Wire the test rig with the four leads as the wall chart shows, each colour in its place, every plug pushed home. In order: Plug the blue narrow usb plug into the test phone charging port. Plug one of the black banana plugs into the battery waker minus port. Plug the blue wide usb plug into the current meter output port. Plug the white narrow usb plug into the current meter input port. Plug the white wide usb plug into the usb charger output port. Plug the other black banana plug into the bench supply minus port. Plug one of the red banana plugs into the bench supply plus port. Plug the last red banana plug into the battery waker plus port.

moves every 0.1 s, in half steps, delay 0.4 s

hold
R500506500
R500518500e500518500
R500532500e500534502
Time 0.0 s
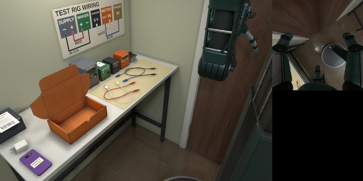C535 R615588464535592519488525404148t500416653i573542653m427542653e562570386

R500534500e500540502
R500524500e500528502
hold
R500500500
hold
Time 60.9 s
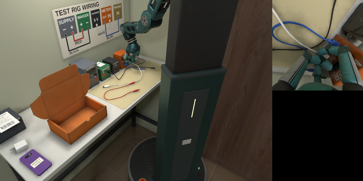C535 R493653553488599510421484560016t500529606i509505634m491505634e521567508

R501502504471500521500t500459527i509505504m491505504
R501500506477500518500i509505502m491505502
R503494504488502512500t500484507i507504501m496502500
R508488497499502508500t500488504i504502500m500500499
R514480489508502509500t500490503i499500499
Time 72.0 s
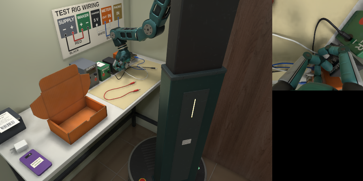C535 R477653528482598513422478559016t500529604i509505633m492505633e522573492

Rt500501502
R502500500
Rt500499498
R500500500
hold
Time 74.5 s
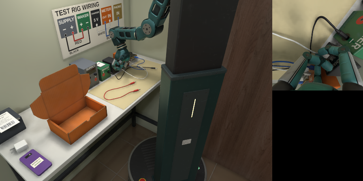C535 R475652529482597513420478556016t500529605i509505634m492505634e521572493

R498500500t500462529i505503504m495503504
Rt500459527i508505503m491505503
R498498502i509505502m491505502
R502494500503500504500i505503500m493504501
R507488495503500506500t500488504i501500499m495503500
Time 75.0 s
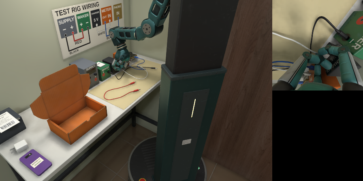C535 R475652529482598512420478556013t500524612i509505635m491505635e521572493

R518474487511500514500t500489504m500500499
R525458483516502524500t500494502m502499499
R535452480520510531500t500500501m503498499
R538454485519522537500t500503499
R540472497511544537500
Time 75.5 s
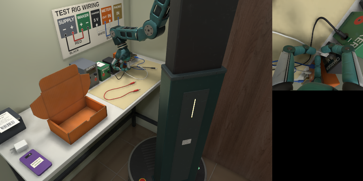C535 R476650529479597514421474556022t500484636i517510637m481511638e523573491

R538490509500562535500
R535502516495572531500
R536506520493574530500
R536506520489572528500
R536504518485570529500
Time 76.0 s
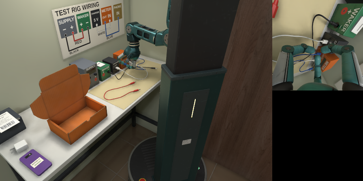C535 R485640526458584534447447566020t500482637i516509637m484509636e545578474

R536502520481566528500
R536502520478562526500
R536502522480560526500
R536502522482560526500
R537500524485562521500
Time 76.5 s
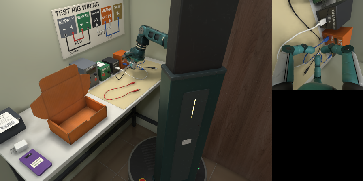C535 R494641532466579551514450586020t500482636i516509636m484509636e553577464

R537498524486564515500
R539498526487568506500
R539500526486572500500
R537504526482572491500
R537510526476574482500
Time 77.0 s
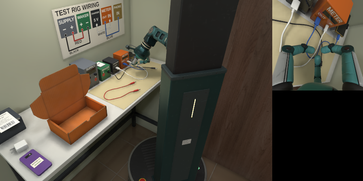C535 R504641538479582553568473568020t500482636i516509637m484509636e552577459

R535514526467574475500
R535516524461572474500
R533518525459568477500
R532516521460562483500
R525510516468546489500
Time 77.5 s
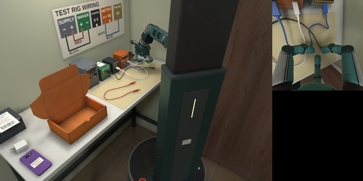C535 R516643545518590540595474516020t500482636i516509636m484509636e551578463

R516506509479530494500
R509504503
R502500500498504500500
R500500498
R500500500500500500500
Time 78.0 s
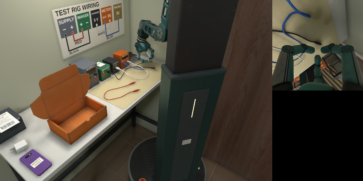C535 R524647549542590492588457479020t500482636i516509636m484509636e540577488

R500500500
Rt500505506
Rt500507507
Rt500513499
Rt500519489
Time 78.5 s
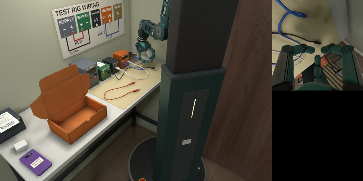C535 R525647549542590489587456477020t500482636i516509636m484509636e539576491

Rt500519488
Rt500518487
Rt500516485
Rt500515484
Rt500513485
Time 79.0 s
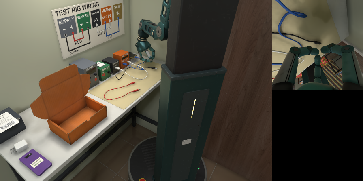C535 R525647549542590489587456477008t500500635i516509636m484509636e539576491

Rt500512487
hold
hold
R500510500501500504500
R500522502504502509500
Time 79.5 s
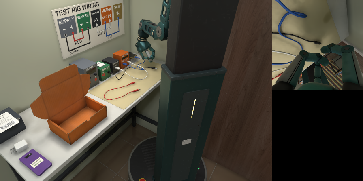C535 R525647549542590489587456477024t500524613i516509636m484509636e539576491

R502536502505502515500
R502544502505502519500
R500542502505502515500t500499498
R500534500503502508500t500499497
R500524500
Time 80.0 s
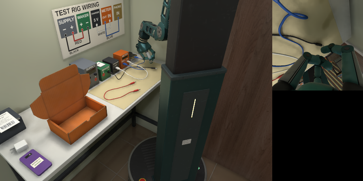C535 R525650549538592490588460475028t500530606i516509636m484509636e540576490

R500516500500500502500
hold
Rt500500501
hold
R500500500t500501502
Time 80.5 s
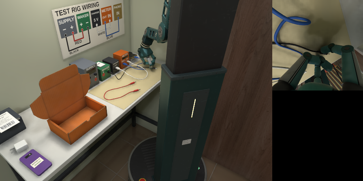C535 R525659549530595491591469473027t500529604i516509636m484509636e541576490

Rt500501503i493496502m507496502
Rt500500502
Rt500499498i489493491m511493491
Ri488493490m512493490
Ri489494490m511494490
Ri489494490m511494490
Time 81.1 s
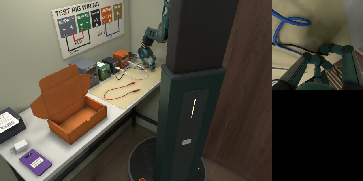C535 R525660549529595491591469473026t500529606i515509637m485509637e541576490

hold
hold
Rt500501501
Rt500501502
Rt500501502
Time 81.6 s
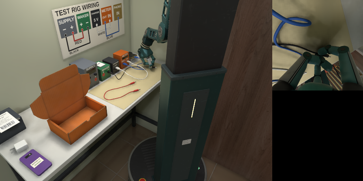C535 R525660549529595491591469473015t500529604i509505634m492505634e541576490

hold
hold
R503496495500502498500
R510490490499504496500
R518486474499508496500
R525486457499512496500
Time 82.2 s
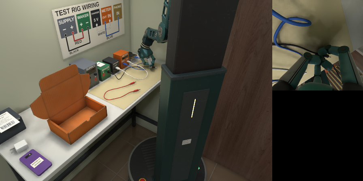C535 R525660549529595491591469473016t500530606i509505634m492505634e541576490

R527488436497516496500
R525492422498518498500
R513496414500518498500
R499500413500514498500
R485500413
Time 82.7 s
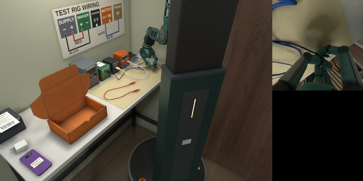C535 R529657543531594489588467467016t500530606i509505634m492505634e543577484

R475500415
R463500417498494502500
R455498421497484507500
R450496424495474509500
R444494427494464511500
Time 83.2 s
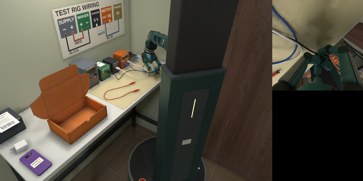C535 R529656520531594485584466458016t500530606i509505634m492505634e549578464

R435490432492452514500
R432486435491444516500
R429482442489436518500
R432482447491432520500
R436482459500432520500
